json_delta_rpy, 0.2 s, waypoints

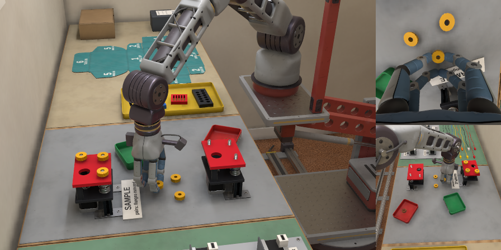R 788 490 827, 0 -1 -100, 35 94 -1, 20, tips 19 -18 147, 18 18 147, -18 6 143, -18 -7 143. Camera 839 1392 1502, -14 -86 -50, -99 16 0

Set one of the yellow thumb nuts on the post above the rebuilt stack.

{"arm": {"position": {"x": -1.3, "y": 4.5, "z": 30.0}, "rotation": {"roll": 0.0, "pitch": 0.0, "yaw": 11.0}, "grip": 0.04, "thumb": {"thumb_x": 0.0, "thumb_y": 10.8, "thumb_z": -3.9}, "index": {"index_x": 0.0, "index_y": -16.1, "index_z": -6.0}, "middle": {"middle_x": 0.0, "middle_y": -6.0, "middle_z": -2.0}, "ring": {"ring_x": 0.0, "ring_y": 5.0, "ring_z": -2.0}}}
